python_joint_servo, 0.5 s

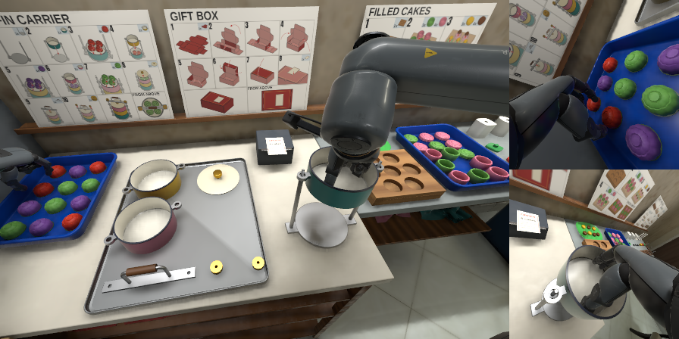R joints 97 90 -77 132 -102 101 -72, 426 -222 190, 1 0 -100, 66 -75 0, 87, tips 18 -2 125, 29 102 125, 6 103 126, -13 40 67. L joints 30 71 -20 70 83 -51 -39, 651 578 56, 19 23 -95, -89 45 -7, 32, tips 17 -13 123, 27 -79 125, 6 -44 75, -13 -41 67. Torso joints 573. Base. Head -7 43. Camera 132 -10 512, 72 -9 -69, -12 -99 0
right.servo_j([1.695, 1.571, -1.337, 2.297, -1.776, 1.755, -1.264])
right.gripper.move(0.087)
right.move_thumb(0.018, -0.002, 0.125)
right.move_index(0.029, 0.102, 0.125)
right.move_middle(0.006, 0.103, 0.126)
right.move_ring(-0.013, 0.040, 0.067)
left.servo_j([0.526, 1.245, -0.345, 1.227, 1.447, -0.897, -0.680])
left.gripper.move(0.032)
left.move_thumb(0.017, -0.013, 0.123)
left.move_index(0.027, -0.079, 0.125)
left.move_middle(0.006, -0.044, 0.075)
left.move_ring(-0.013, -0.041, 0.067)
torso.move(0.573)
base.move(0.000, 0.000, 0.000)
head.move(-0.122, 0.759)

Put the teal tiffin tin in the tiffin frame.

right.servo_j([1.605, 1.534, -1.386, 2.328, -1.881, 1.698, -1.185])
right.gripper.move(0.096)
right.move_thumb(0.021, -0.045, 0.103)
right.move_index(0.030, 0.107, 0.123)
right.move_middle(0.006, 0.137, 0.111)
left.gripper.move(0.033)
left.move_index(0.026, -0.080, 0.125)
left.move_middle(0.006, -0.043, 0.075)
left.move_ring(-0.013, -0.040, 0.066)
